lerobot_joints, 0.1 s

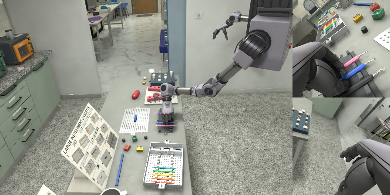R joints 2 81 92 80 -56 2, 488 -630 332, 0 0 -100, 100 0 0, 96, tips 15 -12 123, 26 105 124, 5 106 125, -16 106 122, -40 102 103. L joints 30 -6 45 -40 -102 127, 486 324 29, -6 9 -99, 52 -85 -10, 11, tips 15 -35 124, 22 -61 126, 5 -60 126, -11 -40 66, -27 -38 59. Torso joints 786. Base. Camera -190 1368 946, 53 -68 -50, -81 -58 -8
{"right_j1.pos": 2.3, "right_j2.pos": 81.1, "right_j3.pos": 92.0, "right_j4.pos": 79.8, "right_j5.pos": -55.6, "right_j6.pos": 2.3, "right_grip.pos": 100, "right_thumb_x.pos": 15.0, "right_thumb_y.pos": -12.1, "right_thumb_z.pos": 123.1, "right_index_x.pos": 25.9, "right_index_y.pos": 105.4, "right_index_z.pos": 124.4, "right_middle_x.pos": 5.0, "right_middle_y.pos": 106.3, "right_middle_z.pos": 125.3, "right_ring_x.pos": -16.1, "right_ring_y.pos": 106.2, "right_ring_z.pos": 121.7, "right_little_x.pos": -39.7, "right_little_y.pos": 102.0, "right_little_z.pos": 103.2, "left_j1.pos": 29.7, "left_j2.pos": -6.3, "left_j3.pos": 45.4, "left_j4.pos": -39.9, "left_j5.pos": -101.7, "left_j6.pos": 126.7, "left_grip.pos": 11, "left_thumb_x.pos": 14.9, "left_thumb_y.pos": -34.7, "left_thumb_z.pos": 124.2, "left_index_x.pos": 21.6, "left_index_y.pos": -60.5, "left_index_z.pos": 125.6, "left_middle_x.pos": 5.0, "left_middle_y.pos": -60.5, "left_middle_z.pos": 125.6, "left_ring_x.pos": -11.3, "left_ring_y.pos": -40.0, "left_ring_z.pos": 65.9, "left_little_x.pos": -27.1, "left_little_y.pos": -38.0, "left_little_z.pos": 59.1, "t1.pos": 785.7, "forward.pos": 0.0, "left.pos": 0.0, "turn_left.pos": 0.0}

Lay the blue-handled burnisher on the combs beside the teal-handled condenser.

{"right_j1.pos": 2.4, "right_j2.pos": 81.1, "right_j3.pos": 91.9, "right_j4.pos": 79.8, "right_j5.pos": -55.7, "right_j6.pos": 2.3, "right_grip.pos": 100, "right_thumb_x.pos": 15.0, "right_thumb_y.pos": -12.0, "right_thumb_z.pos": 123.1, "right_index_x.pos": 25.9, "right_index_y.pos": 105.4, "right_index_z.pos": 124.4, "right_middle_x.pos": 5.0, "right_middle_y.pos": 106.3, "right_middle_z.pos": 125.3, "right_ring_x.pos": -16.1, "right_ring_y.pos": 106.2, "right_ring_z.pos": 121.8, "right_little_x.pos": -39.7, "right_little_y.pos": 102.0, "right_little_z.pos": 103.2, "left_j1.pos": 29.7, "left_j2.pos": -6.3, "left_j3.pos": 45.4, "left_j4.pos": -39.9, "left_j5.pos": -101.6, "left_j6.pos": 126.8, "left_grip.pos": 0, "left_thumb_x.pos": 14.9, "left_thumb_y.pos": -38.7, "left_thumb_z.pos": 124.2, "left_index_x.pos": 20.7, "left_index_y.pos": -54.9, "left_index_z.pos": 125.6, "left_middle_x.pos": 5.0, "left_middle_y.pos": -54.5, "left_middle_z.pos": 125.6, "left_ring_x.pos": -11.5, "left_ring_y.pos": -40.1, "left_ring_z.pos": 65.8, "left_little_x.pos": -27.2, "left_little_y.pos": -38.0, "left_little_z.pos": 58.3, "t1.pos": 785.7, "forward.pos": 0.0, "left.pos": 0.0, "turn_left.pos": 0.0}
